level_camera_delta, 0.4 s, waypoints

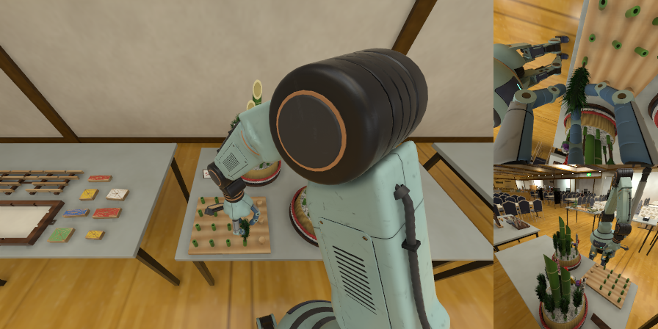R -8 610 284, 19 97 -14, 28 9 96, 34, tips 0 -26 146, 21 12 146, -21 13 146. Base. Camera 817, 0 73 68, 100 0 0

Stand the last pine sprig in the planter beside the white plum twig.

R501459500500500500484t500512496i485492493m515491492
